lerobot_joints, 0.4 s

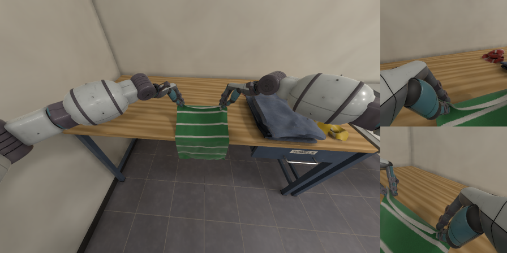R joints 111 51 -86 95 85 -37 29, 843 -128 913, -3 43 -90, 93 35 14, 0, tips 21 47 153, 32 64 155, 5 59 154. L joints 97 50 -70 103 53 -45 67, 841 113 909, 12 -50 -86, -99 0 -13, 0, tips 20 -47 154, 30 -64 155, 5 -59 154. Torso joints 375. Base. Head 5 45. Camera 236 7 1327, 70 6 -71, 9 -100 0
{"right_j1.pos": 110.9, "right_j2.pos": 50.9, "right_j3.pos": -85.6, "right_j4.pos": 94.9, "right_j5.pos": 85.3, "right_j6.pos": -36.5, "right_j7.pos": 29.0, "right_grip.pos": 0, "right_thumb_x.pos": 20.8, "right_thumb_y.pos": 47.1, "right_thumb_z.pos": 153.2, "right_index_x.pos": 32.1, "right_index_y.pos": 63.6, "right_index_z.pos": 154.8, "right_middle_x.pos": 5.1, "right_middle_y.pos": 58.9, "right_middle_z.pos": 153.7, "left_j1.pos": 97.2, "left_j2.pos": 50.3, "left_j3.pos": -70.4, "left_j4.pos": 103.4, "left_j5.pos": 52.8, "left_j6.pos": -45.0, "left_j7.pos": 67.2, "left_grip.pos": 0, "left_thumb_x.pos": 20.0, "left_thumb_y.pos": -47.3, "left_thumb_z.pos": 154.2, "left_index_x.pos": 30.3, "left_index_y.pos": -63.8, "left_index_z.pos": 155.3, "left_middle_x.pos": 5.0, "left_middle_y.pos": -58.6, "left_middle_z.pos": 153.6, "t1.pos": 375.2, "forward.pos": 0.0, "left.pos": 0.0, "turn_left.pos": 0.0, "pan.pos": 5.0, "tilt.pos": 45.0}

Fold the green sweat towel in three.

{"right_j1.pos": 110.5, "right_j2.pos": 45.1, "right_j3.pos": -84.3, "right_j4.pos": 83.5, "right_j5.pos": 91.4, "right_j6.pos": -37.1, "right_j7.pos": 20.1, "right_grip.pos": 1, "right_thumb_x.pos": 24.9, "right_thumb_y.pos": 77.7, "right_thumb_z.pos": 140.2, "right_index_x.pos": 28.5, "right_index_y.pos": 44.0, "right_index_z.pos": 145.3, "right_middle_x.pos": 6.5, "right_middle_y.pos": 51.0, "right_middle_z.pos": 149.1, "left_j1.pos": 98.7, "left_j2.pos": 45.1, "left_j3.pos": -70.4, "left_j4.pos": 92.9, "left_j5.pos": 56.8, "left_j6.pos": -42.8, "left_j7.pos": 60.4, "left_grip.pos": 0, "left_thumb_x.pos": 25.2, "left_thumb_y.pos": -80.9, "left_thumb_z.pos": 140.4, "left_index_x.pos": 28.3, "left_index_y.pos": -40.8, "left_index_z.pos": 145.3, "left_middle_x.pos": 6.7, "left_middle_y.pos": -51.1, "left_middle_z.pos": 149.6, "t1.pos": 374.2, "forward.pos": -0.1, "left.pos": 0.0, "turn_left.pos": 0.0, "pan.pos": 5.0, "tilt.pos": 45.0}
